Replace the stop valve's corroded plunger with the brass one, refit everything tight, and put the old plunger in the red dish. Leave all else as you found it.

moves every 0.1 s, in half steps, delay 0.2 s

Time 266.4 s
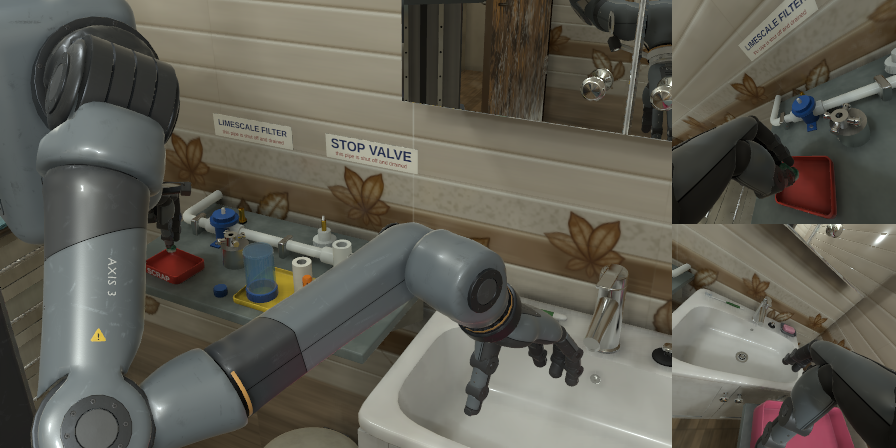C529 R541653427499600500583501556096t517487622i529606623m506607625r482607621e442614373 L411687585499600500496500400004t516464623i524444625m506444624r487458558e348577579

L500530500
L500536500
L500536500
L500530500
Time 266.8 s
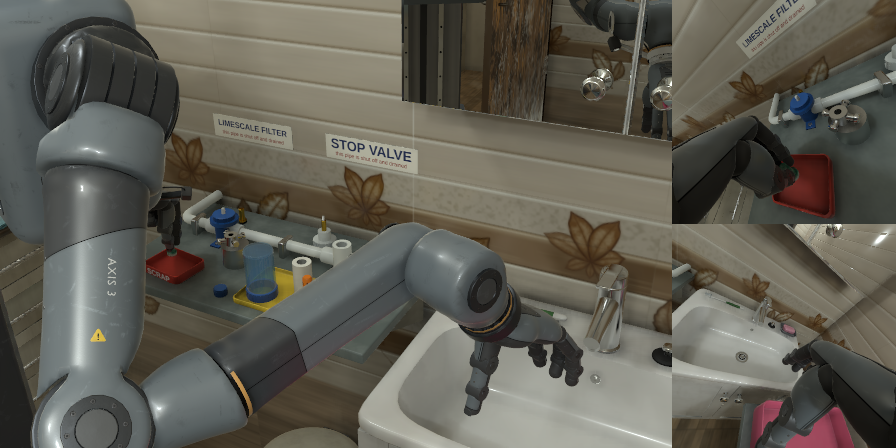C529 R541653427499600500583501556096t517487622i529606623m506607625r482607621e442614373 L411691585499600500496500400004t516464623i524444625m506444624r487458558e349580578

L500520500
L500510500
hold
hold
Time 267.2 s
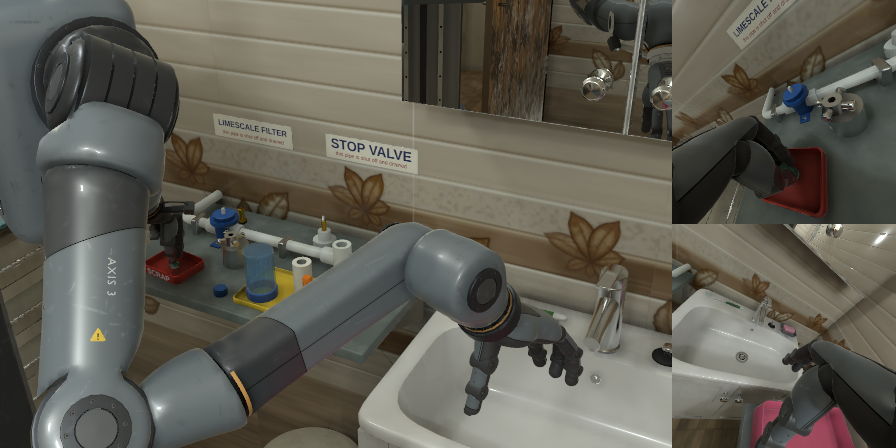C529 R541653427499600500583501557096t517487622i529606623m506607625r482607621e442614373 L411697585499600501496501400004t516464623i524444625m506444624r487458558e350585577

hold
L500502500t502494499
hold
hold
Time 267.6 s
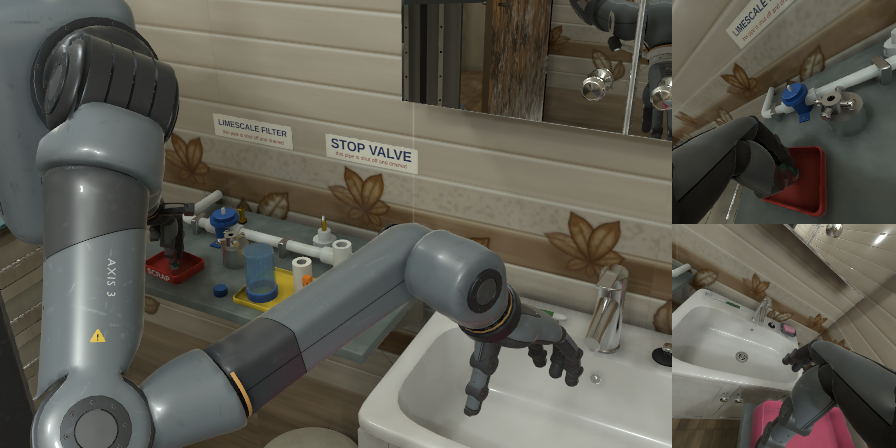C529 R541653427499600500582501557096t517487622i529606623m506607625r482607621e442614373 L411697585499600501496501400004t516464623i524444625m506444624r487458558e350585577

Lt500497499i500502499m500501499
L500502500498498499500t499500500i500499500m500499500
Lt500501500
L500498500500502500500t500502500i500498500m500498500
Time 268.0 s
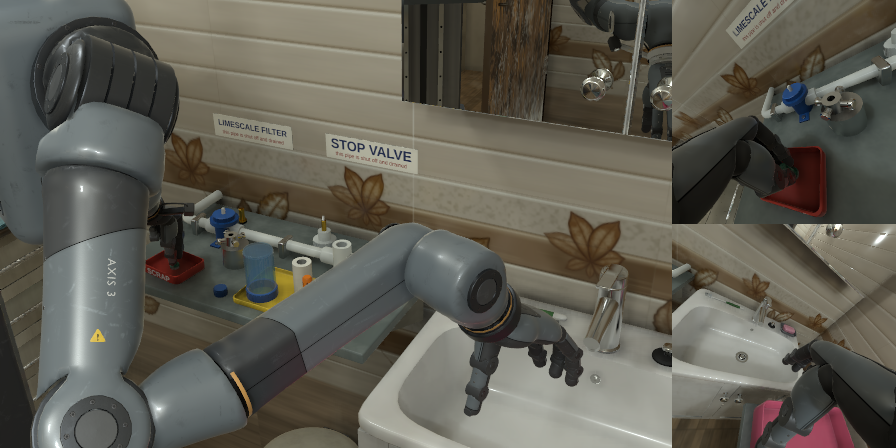C529 R541653427499600500582501557096t517487622i529606623m506607625r482607621e442614373 L411697585500600501496501400004t517465624i524444625m506444624r487458558e350585577

L500482500t500502499i500498500m500498500
L500464500500500500500t500503499i500497500m500497500
L502446504500494500500t500508500i501490500m500491501r500501503
L507436511500490500500t500508500i501490499m500490500r500501505
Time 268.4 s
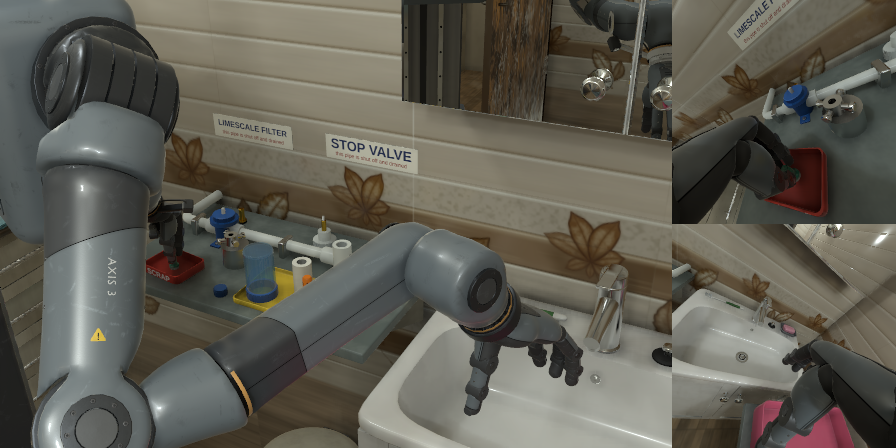C529 R541653427499600500583501556096t517487622i529606623m506607625r482607621e442614373 L411695585500600500496500400009t516467624i524442625m506442624r487458558e349584577

L519434528500486500500r500501505
L533438549500482500500i500497500r500501505e515462517
L542456566500480500500e525482517
L549474577500480500500r500501503e529504515
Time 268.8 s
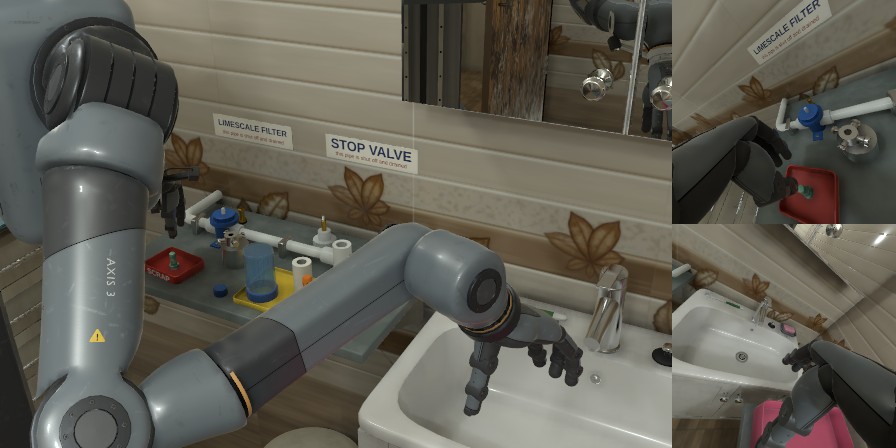C529 R541653427499600500583501557096t517487622i529606623m506607625r482607621e442614373 L414681589500600500505500400026t516474623i525432624m506432624r487459563e348575579

L552488582500480500500e534520515
L552494582500482500500
L549498583502482501500
L551502581502480501500
